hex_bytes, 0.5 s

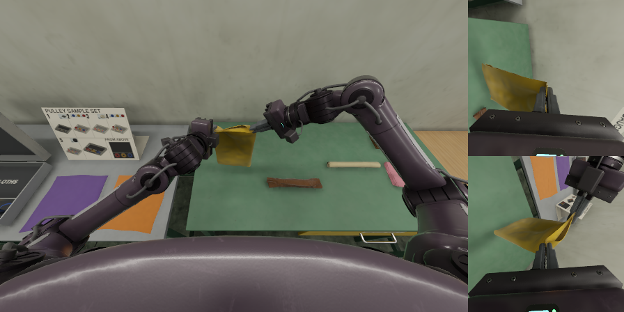R 71 389 372, -72 64 26, -62 -76 17, 2. L -69 395 375, 22 47 86, 8 -88 46, 3. Base. Head 0 56. Camera 1642, 0 83 55, 100 0 0

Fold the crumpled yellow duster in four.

8047F97F3800800800FFF7F18017F9800800800FCF6934007F7800800
